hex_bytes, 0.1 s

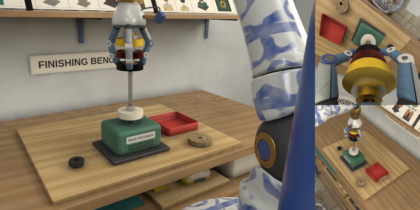R -72 126 784, 1 100 0, -84 1 -55, 63, tips 0 -39 146, 37 20 146, -32 19 146. Base. Camera 393, 1 30 95, 100 -2 0

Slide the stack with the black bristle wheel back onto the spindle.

8067FE81F800800800A8F800800800800800800800800800800800800
